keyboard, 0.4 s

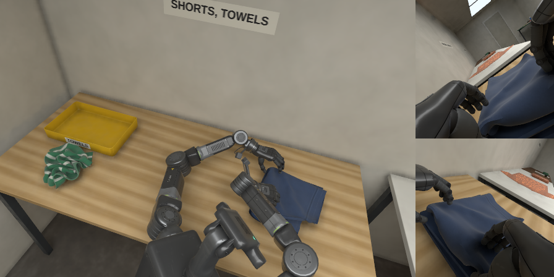R 309 936 650, 10 95 30, 99 -11 -1, 50, tips 15 14 125, 21 79 125, 4 79 125, -13 80 122, -27 82 110. L 377 942 797, 46 86 -22, -80 51 32, 57, tips 14 -8 125, 21 -79 126, 4 -79 125, -13 -79 122, -28 -81 109. Base. Camera 1010, 5 69 72, 100 -8 0

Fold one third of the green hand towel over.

R> a2 r25 s3 q2 L> a7 r21 w2 i1 j2 x10 thumb 1 -6 0 index 0 3 0 middle 0 2 0 ring 0 2 0 little 1 1 0
